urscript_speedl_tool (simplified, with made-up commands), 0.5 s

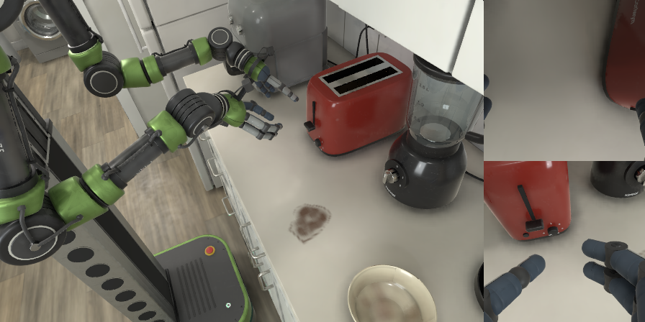R -22 542 631, 75 64 17, 22 0 -98, 33, tips 0 -26 146, 12 24 146, -12 24 147. L 12 634 867, 55 84 -2, 49 -34 -80, 126, tips 0 75 145, 12 -74 147, -12 -74 147. Camera 1623, -13 72 68, 99 17 0

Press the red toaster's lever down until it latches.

halt
